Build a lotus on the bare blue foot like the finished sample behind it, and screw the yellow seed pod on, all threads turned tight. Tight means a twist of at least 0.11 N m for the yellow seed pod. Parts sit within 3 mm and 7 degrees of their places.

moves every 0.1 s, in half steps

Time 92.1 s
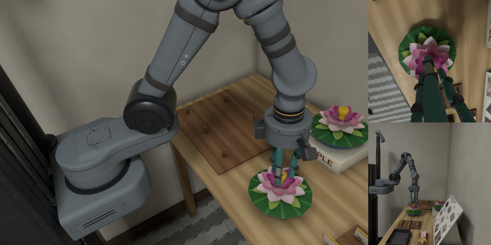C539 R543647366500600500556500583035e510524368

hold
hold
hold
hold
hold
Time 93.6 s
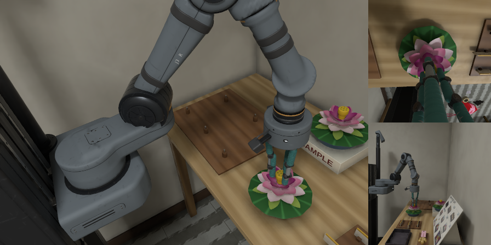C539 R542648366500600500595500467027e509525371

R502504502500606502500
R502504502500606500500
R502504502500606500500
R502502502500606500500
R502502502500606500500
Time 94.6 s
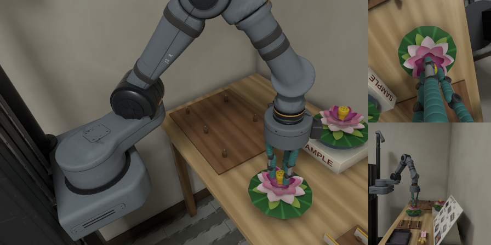C539 R542648366500600501426501433027e505528374

R502504502500606502500
R502502502500606502500
R502502502500606500500
R502502502500606500500
R502502502500606500500
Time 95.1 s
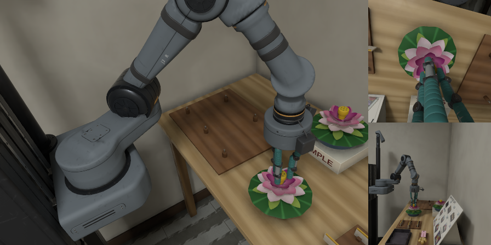C539 R542648366500600500403500525027e504529375

R502502502500606500500
R502502502500606502500
R502502502500606502500
R502502502498606502500
R502502502498606502500
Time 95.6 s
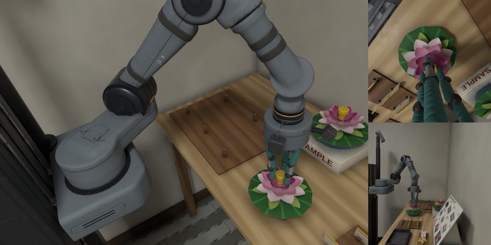C539 R542648366500600500468500595027e503531376

R502502502500606502500
R502502502500584502500
R502502502500542502500
hold
hold
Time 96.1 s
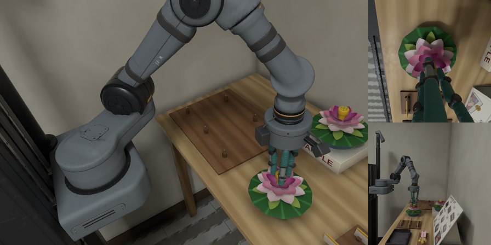C539 R542648366500600500525500597027e502532376

R502500502500498500510
R502500502500498500508
hold
hold
R500500500500492500500
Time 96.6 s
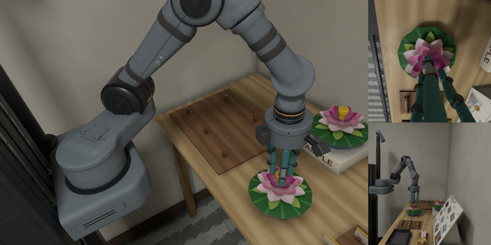C539 R543648366500600500524500597035e502532377

R500500500500456500500
R500500500500418500500
R500500500500398500500
R500500500502394500500
R500500500502394500500
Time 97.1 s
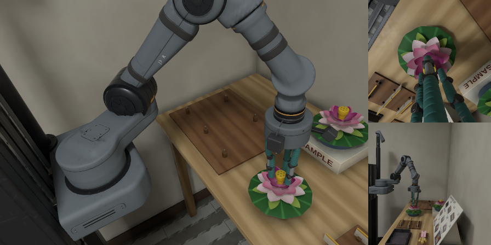C539 R543648366500600500455500590035e503531376

R500500500500394500500
R500500498500394498500e502500498
R500500500502394500500
R500500500502394500500
R500500498500394500500
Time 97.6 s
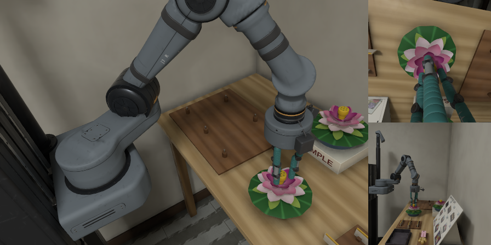C539 R543648366500600500401500512035e505530375

R500500500500394500500
R500500500502394500500
R500500500502394500500
R500500500502394500500
R500500500502394498500
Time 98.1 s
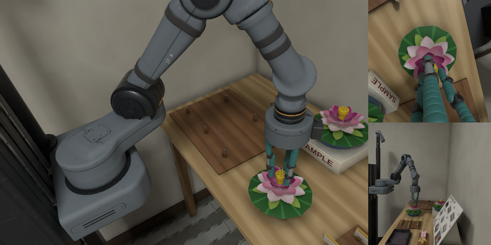C539 R543648366500600500436500423035e506528374

R498500500502396500500
R498500500500394500500
R500500500500394500500
R502500500500394500500
R500500500502396500500
